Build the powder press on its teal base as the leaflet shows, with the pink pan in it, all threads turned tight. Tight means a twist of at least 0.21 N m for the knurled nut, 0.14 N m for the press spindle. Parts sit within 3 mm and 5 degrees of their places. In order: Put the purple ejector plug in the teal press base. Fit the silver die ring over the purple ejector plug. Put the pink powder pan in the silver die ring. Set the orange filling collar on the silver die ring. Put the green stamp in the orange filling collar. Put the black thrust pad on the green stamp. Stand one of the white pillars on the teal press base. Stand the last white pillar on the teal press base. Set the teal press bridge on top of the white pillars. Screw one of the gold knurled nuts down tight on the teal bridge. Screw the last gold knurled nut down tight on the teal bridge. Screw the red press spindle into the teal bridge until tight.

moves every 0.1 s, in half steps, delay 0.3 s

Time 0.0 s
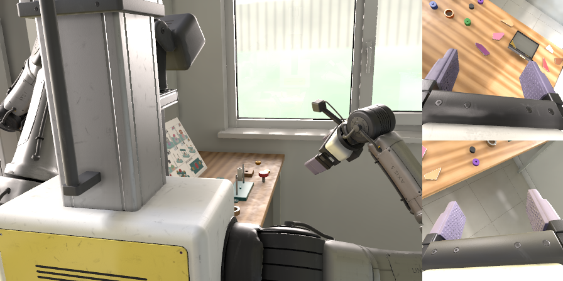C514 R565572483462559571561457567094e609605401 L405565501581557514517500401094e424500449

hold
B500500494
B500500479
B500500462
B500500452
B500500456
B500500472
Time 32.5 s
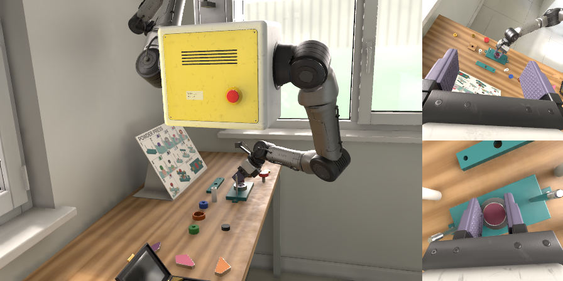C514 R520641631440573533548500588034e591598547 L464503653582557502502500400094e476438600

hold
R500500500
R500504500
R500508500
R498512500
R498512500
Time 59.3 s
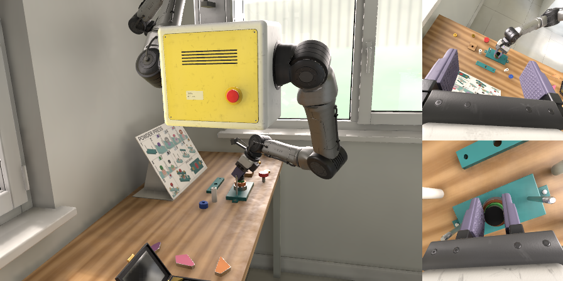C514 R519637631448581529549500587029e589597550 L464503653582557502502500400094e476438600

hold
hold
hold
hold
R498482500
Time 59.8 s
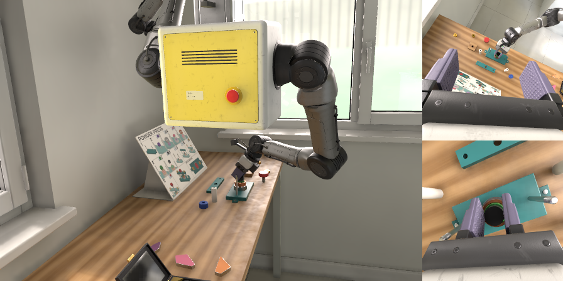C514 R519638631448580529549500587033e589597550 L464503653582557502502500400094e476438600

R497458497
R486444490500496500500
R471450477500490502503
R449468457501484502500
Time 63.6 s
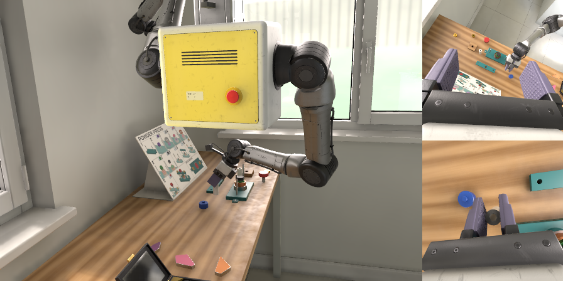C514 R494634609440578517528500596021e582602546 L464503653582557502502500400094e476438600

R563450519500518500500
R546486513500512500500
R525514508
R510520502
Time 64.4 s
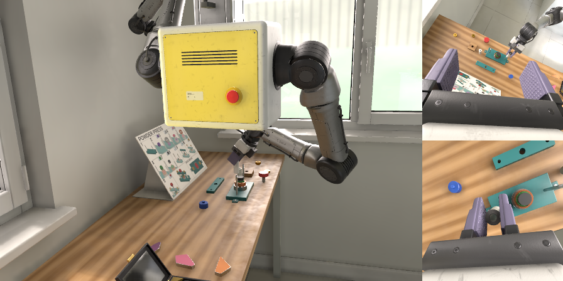C514 R515616615446578531549500587021e595599543 L464503653582557502502500400094e476438600

R498508500
R500514500
R500520500
R500532500
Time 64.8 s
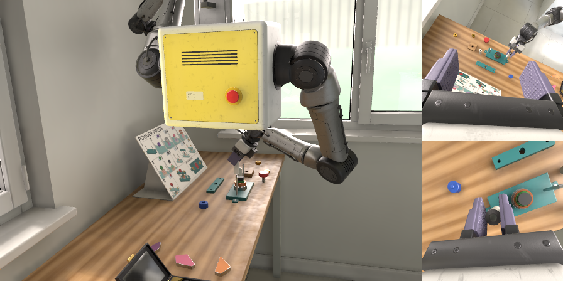C514 R515616615446578531549500587021e595599543 L464503653582557502502500400094e476438600

R500544500e490510481
R500556498
R498564500
R500564500
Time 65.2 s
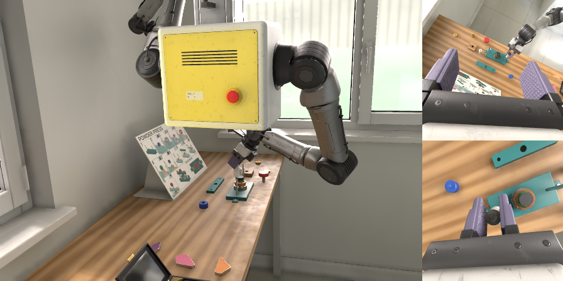C514 R515620615446578531549500587021e595599542 L464503653582557502502500400094e476438600

R500556500
R500544500
R500530500
R500514500
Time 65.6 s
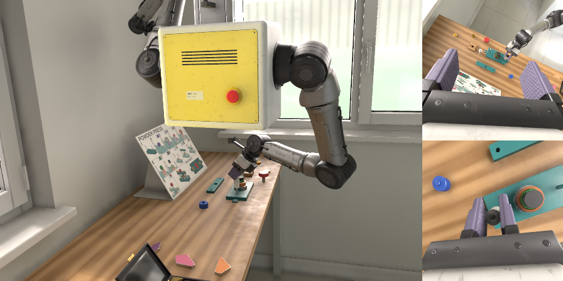C514 R515633615446578531549500587021e592602538 L464503653582557502502500400094e476438600

hold
hold
R500500500500500502511
hold
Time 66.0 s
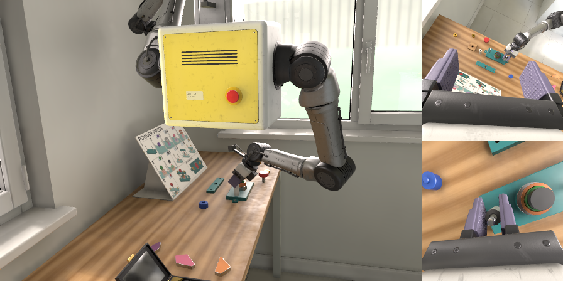C514 R515640615446578531549500587021e591602537 L464503653582557502502500400094e476438600

R500500500500500500500
hold
hold
hold
R500496500
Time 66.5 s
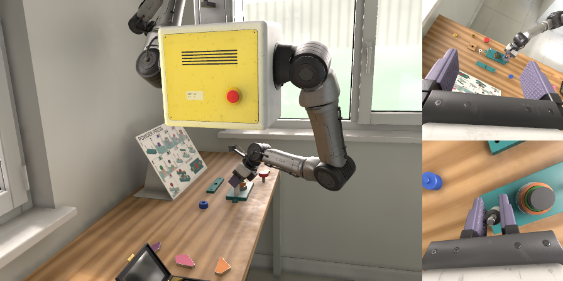C514 R515640615445578531549500587025e592602537 L464503653582557502502500400094e476438600

R500476500
R500452498500498500503
R497430493500492502500
R490420483501486502508
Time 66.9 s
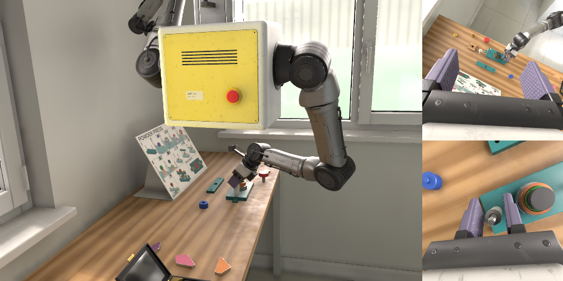C514 R515639615445578530549500587032e591602537 L464503653582557502502500400094e476438600

R480428464501478502500
R472446444501474504506
R466468428501474504500
R463484423501476504500
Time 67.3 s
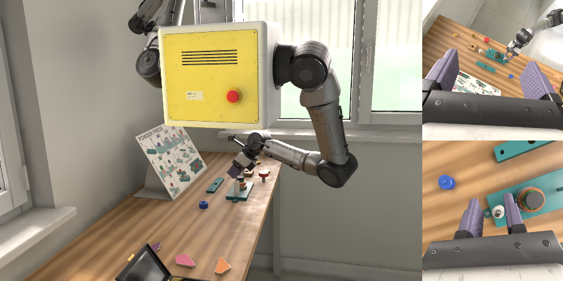C514 R514627613443577528544500590038e594600540 L464503653582557502502500400094e476438600

R466496434499484504500
R478500454500492502500
R489500477
hold
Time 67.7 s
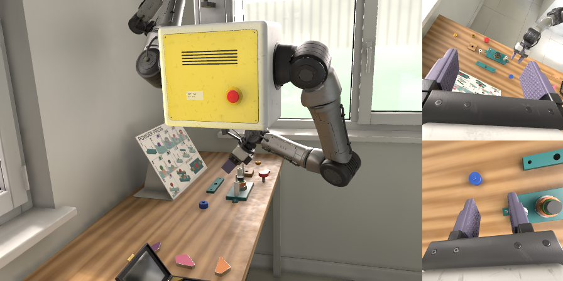C514 R507619600437576518528500596044e596600539 L464503653582557502502500400094e476438600

hold
hold
hold
R500500500 B506500500
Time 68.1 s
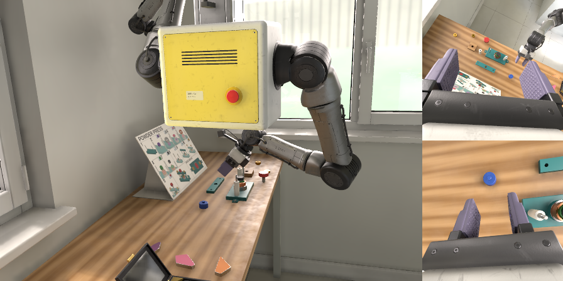C514 R504618593436575516525500597044e596601536 L464503653582557502502500400094e476438600

B516502500
B529504500
B540505500
B550505500
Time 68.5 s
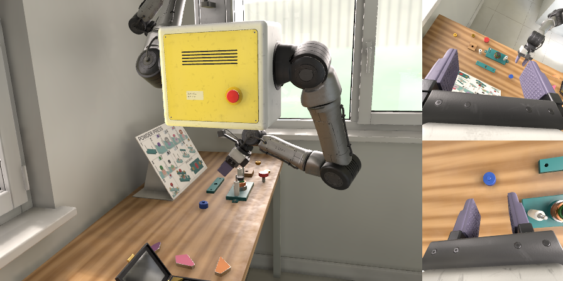C514 R504619594436575516525501597044e596601537 L465503654582557502502500400094e476438600

B558507499
B565508499
B568508500
B569508500
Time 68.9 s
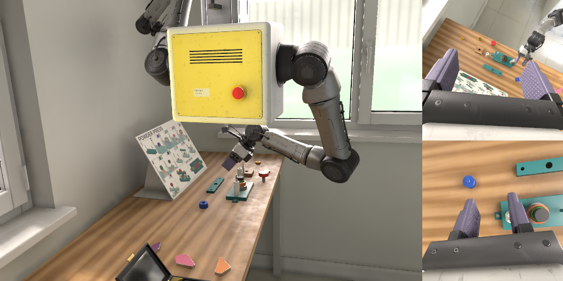C514 R509619611436575516525500597044e600601551 L470503671582557502502500400094e480438615

B568508500
B564508499
B558507500
B551506500
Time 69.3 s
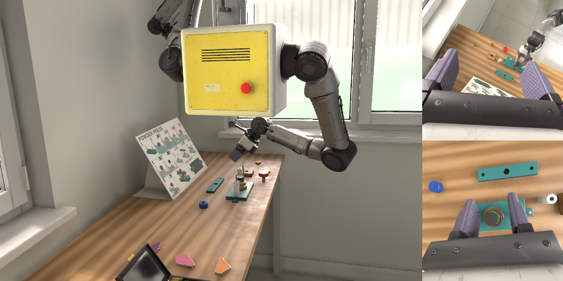C514 R517619639436575516525500597044e608601577 L477503698582557502502500400094e487438641

B541505500
B530504499
B518502500
hold
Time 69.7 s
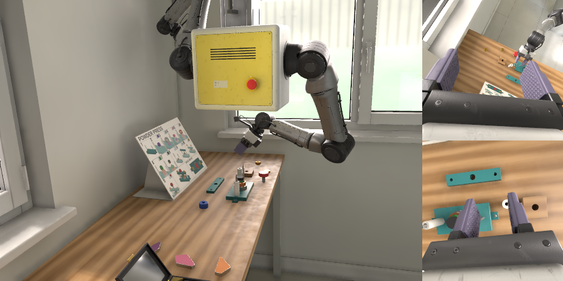C514 R523618661436575516525500597044e614601601 L484503721582557502502500400094e494438665

hold
hold
hold
hold
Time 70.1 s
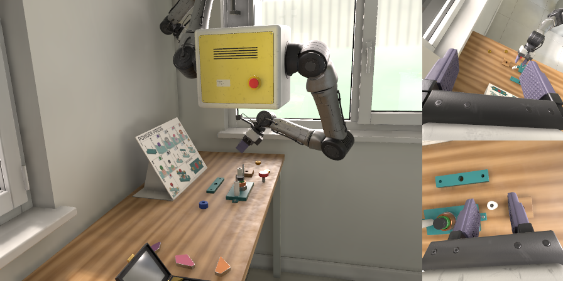C514 R525618668436575516525500597044e617601610 L486503728582557502502500400094e497438674

hold
hold
R493520496
R487540495
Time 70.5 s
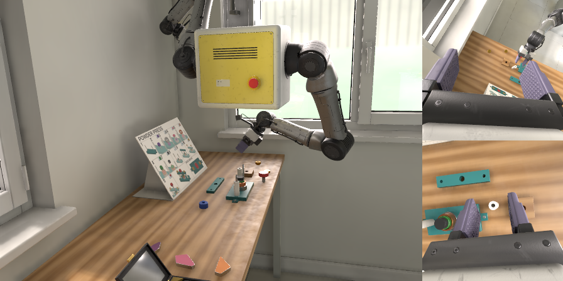C514 R525618667436575516525500597044e617601610 L485503727582557502502500400094e497438674

R481560491
R483566494
R489558495
R495540497
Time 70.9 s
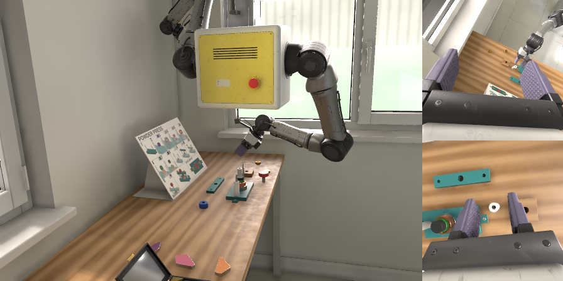C514 R523624667436575516525500597044e616602608 L485503727582557502502500400094e497438674

R498520500
R500508500
hold
hold
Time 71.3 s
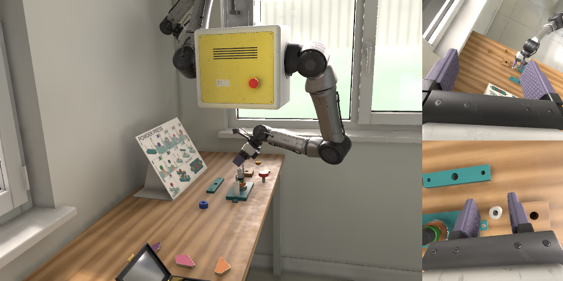C514 R521634666436575516525500597044e613604606 L485503727582557502502500400094e497438674

hold
hold
R498516500500500498493
R498534500500500498490
R499542498
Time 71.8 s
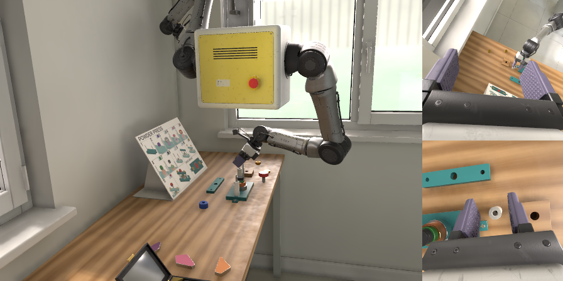C514 R521635666436575516525500597044e613604605 L485503727582557502502500400094e497438674

R500540498
R500524500
hold
R500500500
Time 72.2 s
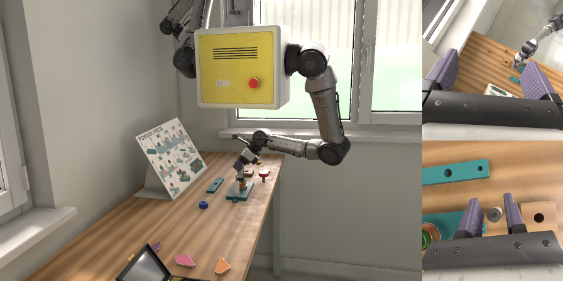C514 R521641666436576516525500597034e612604605 L485503727582557502502500400094e497438674

R502500500500500500480
hold
R500500500
hold
hold
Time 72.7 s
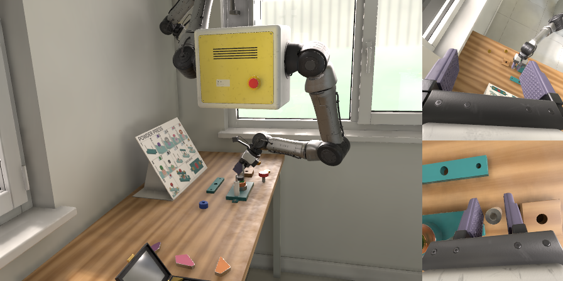C514 R521643666436575516525500597034e611604604 L485503727582557502502500400094e497438674

hold
R500500500500500500492
hold
hold
R500474500500498500500
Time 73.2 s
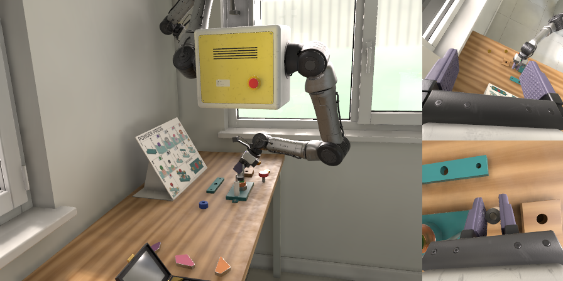C514 R521643666436575516525500597021e611604604 L485503727582557502502500400094e497438674

R500446498500496500500
R502420490500488500500
R504408476500480500500
R504408458500476500500
R505416444500474500500
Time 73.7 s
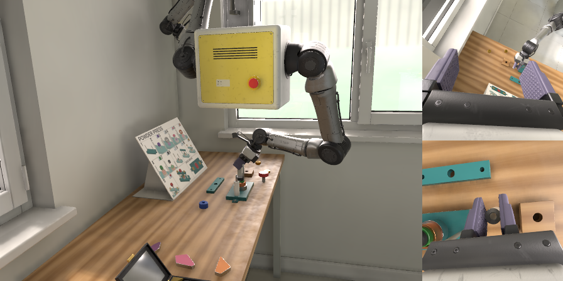C514 R521636665436576515523500597021e612604605 L485503727582557502502500400094e497438674

R508434430500476502500
R511454429500478502500
R508484440
R503506462498494500500
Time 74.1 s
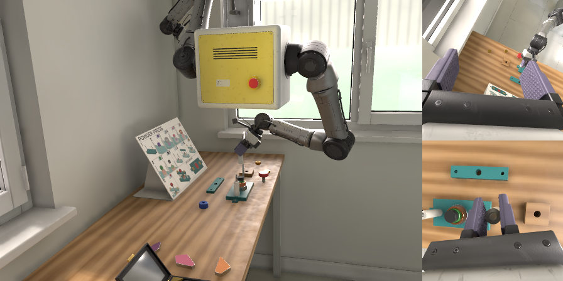C514 R522618656435576505506499600021e618601609 L485503727582557502502500400094e497438674

R500512482
hold
hold
hold
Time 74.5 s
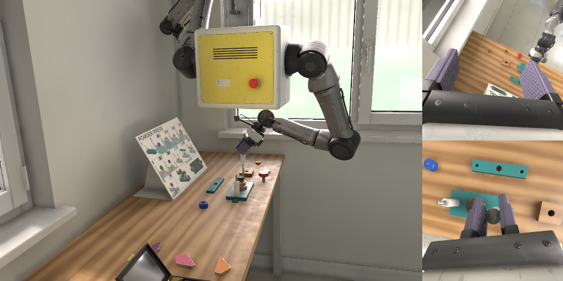C514 R523615645434575499498500600021e622600606 L485503727582557502502500400094e497438674

R500504500
R502508500
R502514500
R502520500
R500532500
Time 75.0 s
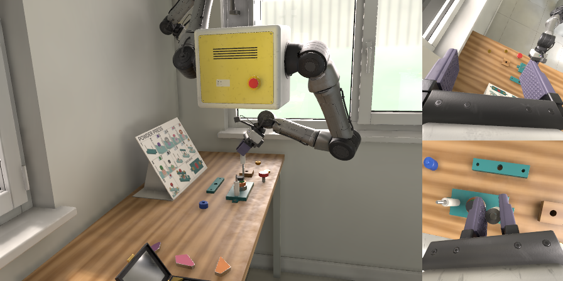C514 R523616645434575499498500600021e622600606 L485503727582557502502500400094e497438674

R500544500
R500556500
R500564500
R500564500
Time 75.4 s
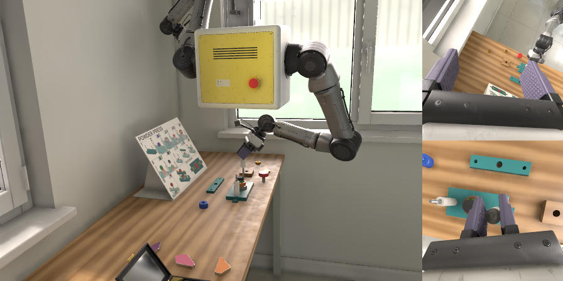C514 R524622645434575499498500600021e623600604 L485503727582557502502500400094e497438674

R500558500
R500542500
R500528500
R500514500
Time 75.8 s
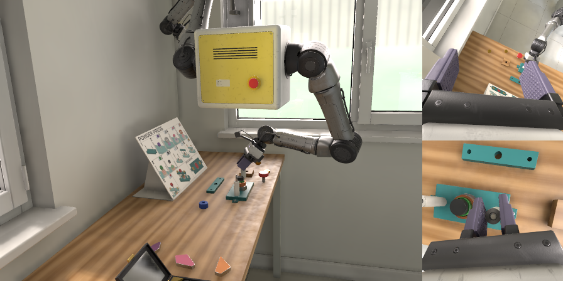C514 R524634645434575499498500600021e622601601 L485503727582557502502500400094e497438674

hold
hold
R500500500502500500511
hold
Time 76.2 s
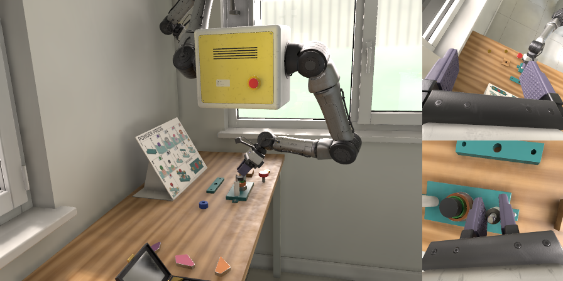C514 R524639645434575499498500600021e621602600 L485503727582557502502500400094e497438674

R500500500500500500500
hold
hold
hold
R500486500
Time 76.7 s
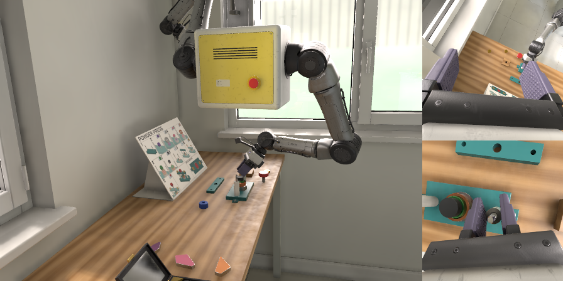C514 R524639645434575499498500600028e621602599 L485503727582557502502500400094e497438674

R500460500
R492444500501492496500
R477448501501478486503
R458466502504458476508
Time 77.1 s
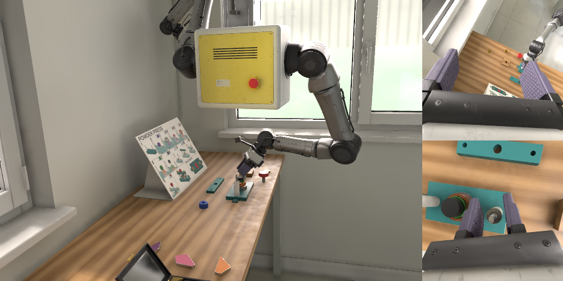C514 R524638645434575499498500600032e621602600 L485503727582557502502500400094e497438674

R444488503508440467500
R441508505514428460513
R441520505520424460500e397470615
R445528507525422463512e395466594
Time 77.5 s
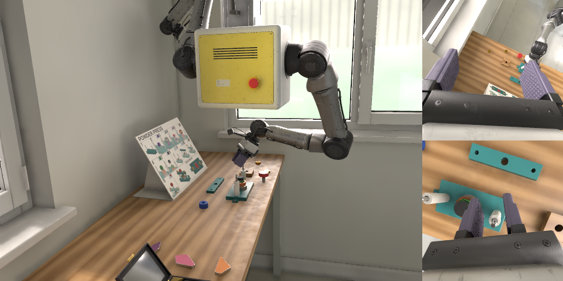C514 R518629646445583488478499598032e617600611 L485503727582557502502500400094e497438674

R447536508530422468500
R450544511534424471505
R452554511537426476500
R460558511530442485500
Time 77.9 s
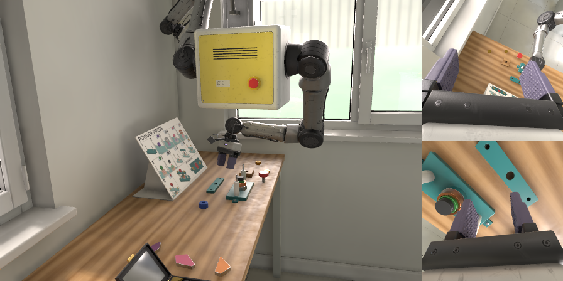C514 R506633647479596481430499572051e598595634 L486503727582557502502500400094e497438674

R476554507518466492500
R491540504507488497500
hold
R498504500
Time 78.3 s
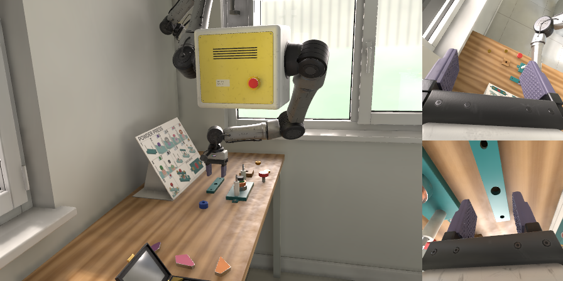C514 R497644649500600499405500532056e579587645 L485503727582557502502500400094e497438674

hold
hold
hold
R500514500500500500491
R500530500500500500490
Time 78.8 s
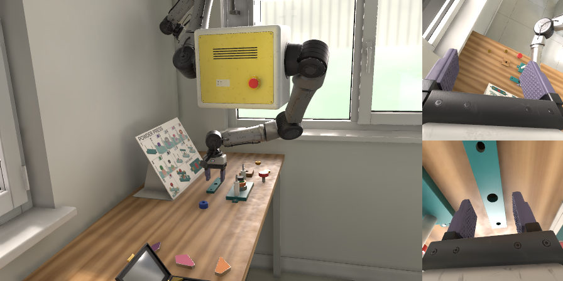C514 R496648649500600500405500530056e576588644 L485503727582557502502500400094e497438674

R498536500
R498530500e495512485
R500516500
hold
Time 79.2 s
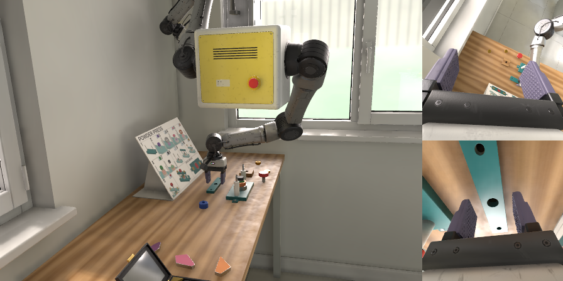C514 R496652649500600500405500530056e576588644 L485503727582557502502500400094e497438674

hold
R500500500500502500478
hold
hold
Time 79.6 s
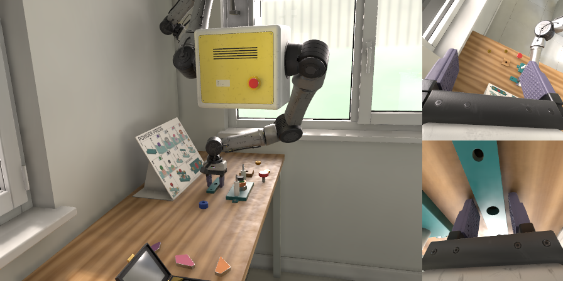C514 R496655649500600500405500530046e575590642 L485503727582557502502500400094e497438674

hold
hold
hold
R500474500
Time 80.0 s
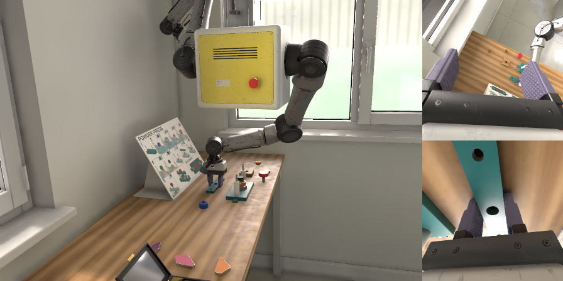C514 R496655649500600500405500531034e575590641 L485503727582557502502500400094e497438674

R502448499
R512422493500498500500
R525414481500498500500
R540416470500498500500e546488515
R552428461500498500500
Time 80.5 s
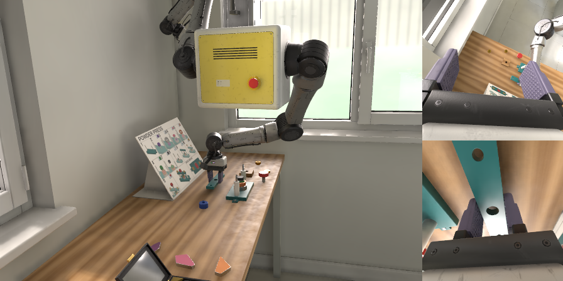C514 R497648649500600500405500531034e576589643 L485503727582557502502500400094e497438674

R561440453
R568452448500498500500
R571466445498496500500e563490505
R571482445e557482510
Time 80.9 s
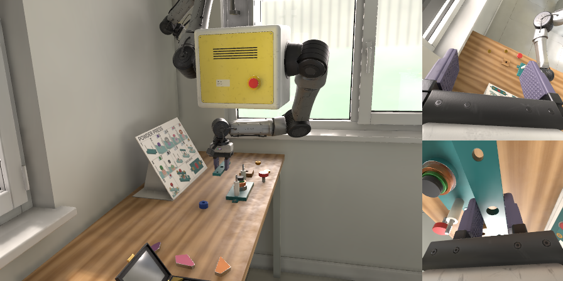C514 R505632642499600501404499529034e585586647 L485503727582557502502500400094e497438674

R555500458e545488502
R535512473
R516512485
hold
